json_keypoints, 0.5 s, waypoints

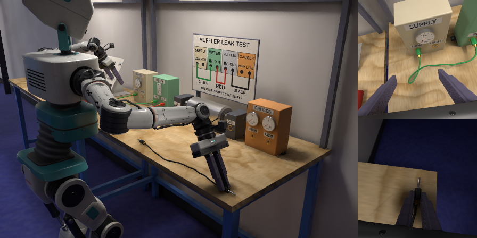R 223 -721 16, -5 -51 -86, -99 10 0, 16. L 517 318 166, 54 5 -84, -7 -99 -10, 100. Base. Camera -543 -1283 585, 66 67 -33, 71 -70 0
{"right": {"points": [229.2, -659.4, 119.5, 240.7, -722.4, 16.5, 205.3, -718.8, 16.4]}, "left": {"points": [452.6, 312.8, 267.5, 512.5, 258.7, 160.2, 521.2, 378.2, 172.4]}, "base": [0.0, 0.0, 0.000]}

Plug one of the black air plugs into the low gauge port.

{"right": {"points": [262.2, -646.9, 180.2, 278.4, -710.4, 79.1, 258.7, -713.7, 80.0]}, "left": {"points": [452.9, 312.1, 267.7, 512.8, 258.2, 160.3, 521.5, 377.6, 172.6]}, "base": [-0.1, 0.0, 0.000]}
